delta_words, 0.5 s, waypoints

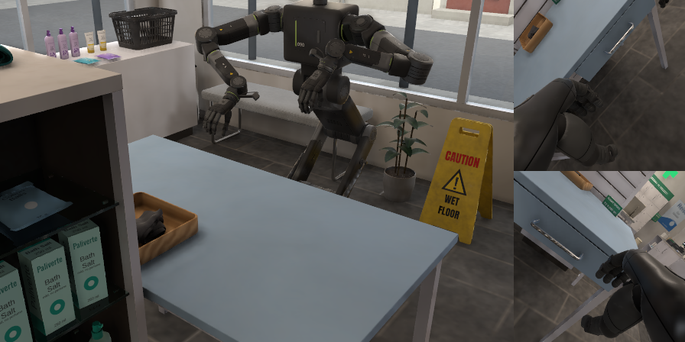R -151 764 2063, -20 93 -31, -51 -37 -78, 60, tips 15 9 124, 21 84 125, 4 84 126, -13 84 122, -28 86 109. L 203 626 1962, 7 100 5, 81 -9 58, 61, tips 15 -9 124, 21 -84 126, 4 -85 125, -13 -85 122, -28 -87 109. Base. Camera 1557, 0 41 91, 100 0 0

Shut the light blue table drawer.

done
